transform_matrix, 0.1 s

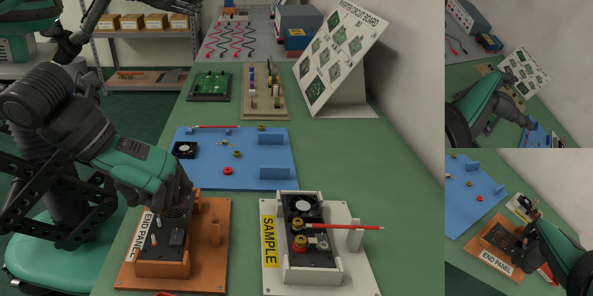R 292 -575 69, 1 0 -100, 97 -26 0, 6, tips 18 32 106, 18 61 108, 6 45 62, -10 43 55, -22 42 51. L 447 10 268, 41 -89 -21, -89 -45 13, 96, tips 15 12 123, 21 -106 124, 4 -106 125, -13 -107 122, -28 -104 102. Camera 301 -926 399, 21 80 -56, 96 -27 -3
right matrix: 0.256 0.967 0.006 0.292 0.967 -0.256 0.003 -0.575 0.004 0.005 -1.000 0.069; gripper: 0.006; thumb: 0.018 0.032 0.106; index: 0.018 0.061 0.108; middle: 0.006 0.045 0.062; ring: -0.010 0.043 0.055; little: -0.022 0.042 0.051
left matrix: 0.214 -0.885 0.413 0.447 -0.134 -0.446 -0.885 0.010 0.968 0.134 -0.214 0.268; gripper: 0.096; thumb: 0.015 0.012 0.123; index: 0.021 -0.106 0.124; middle: 0.004 -0.106 0.125; ring: -0.013 -0.107 0.122; little: -0.028 -0.104 0.102

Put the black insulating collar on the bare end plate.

right matrix: 0.258 0.966 0.004 0.288 0.966 -0.258 -0.001 -0.582 0.000 0.004 -1.000 0.054; gripper: 0.000; thumb: 0.019 0.039 0.103; index: 0.019 0.054 0.104; middle: 0.006 0.045 0.063; little: -0.021 0.041 0.052
left matrix: 0.214 -0.885 0.414 0.448 -0.134 -0.446 -0.885 0.010 0.968 0.134 -0.214 0.268
